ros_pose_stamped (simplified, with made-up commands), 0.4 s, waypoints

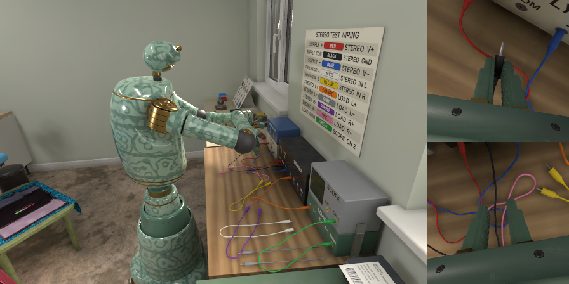R 513 -71 128, 39 -9 -91, -21 -98 0, 23. L 610 135 66, 39 5 -92, 7 -100 -2, 11. Base. Camera 54 -1134 707, 20 89 -41, 97 -24 -7
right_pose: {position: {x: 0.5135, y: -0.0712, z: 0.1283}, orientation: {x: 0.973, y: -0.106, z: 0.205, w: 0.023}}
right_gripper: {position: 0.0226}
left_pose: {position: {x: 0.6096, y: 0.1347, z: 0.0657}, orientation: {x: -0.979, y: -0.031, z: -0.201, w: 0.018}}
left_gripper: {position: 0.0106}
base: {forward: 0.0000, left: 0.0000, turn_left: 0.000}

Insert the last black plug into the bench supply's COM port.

right_pose: {position: {x: 0.5133, y: -0.0710, z: 0.1284}, orientation: {x: 0.973, y: -0.101, z: 0.206, w: 0.022}}
left_pose: {position: {x: 0.6406, y: 0.1267, z: 0.0471}, orientation: {x: -0.976, y: 0.079, z: -0.202, w: -0.007}}
left_gripper: {position: 0.0002}
base: {forward: 0.0004, left: 0.0000, turn_left: 0.000}
